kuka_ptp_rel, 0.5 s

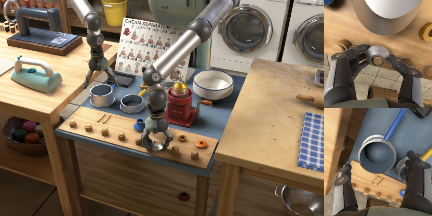R joints 106 49 -124 116 -66 0 29, 457 -264 97, -1 0 -100, -58 82 1, 126, tips 0 -76 145, 23 74 146, 0 74 147, -23 74 146. L joints 86 -1 -130 33 -61 31 57, 688 124 20, 0 -2 -100, -23 97 -1, 54, tips 0 35 144, 23 -33 146, 0 -37 147, -23 -32 146. Torso joints 683. Base. Camera 1735 573 1010, -76 -31 -58, -37 93 -1

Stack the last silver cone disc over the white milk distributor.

R: PTP_REL {A1 0.02, A2 0.01, A3 0.01, A4 0.07, A5 -0.02, A6 -0.03, A7 0.05}
L: PTP_REL {A1 4.74, A2 3.25, A3 4.10, A4 6.99, A5 -3.63, A6 -2.73, A7 0.33}
L: GRIP(38.5)
L: SET_thumb({thumb_x 0.0, thumb_y -3.4, thumb_z 0.3})
L: SET_index({index_x 0.0, index_y 2.6, index_z 0.3})
L: SET_middle({middle_x 0.0, middle_y 4.6, middle_z -0.3})
L: SET_ring({ring_x 0.0, ring_y 2.5, ring_z 0.3})
